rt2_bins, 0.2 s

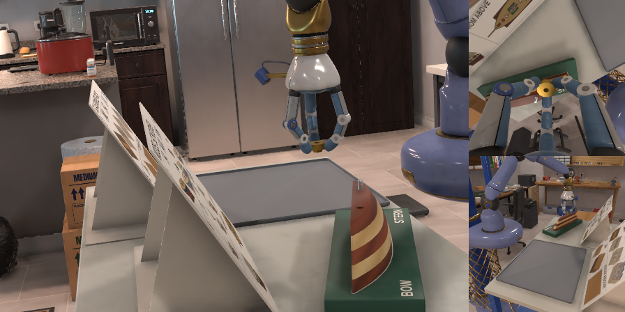R 477 271 181, -1 -1 -100, -92 -40 1, 23, tips 0 -21 146, 16 9 146, -18 10 146. Base. Camera 779 1428 441, -14 -97 -22, -98 16 -9

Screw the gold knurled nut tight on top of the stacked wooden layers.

0 109 160 128 128 128 175 239 128 128 128 128 128 128 128 128 128 128 128 128
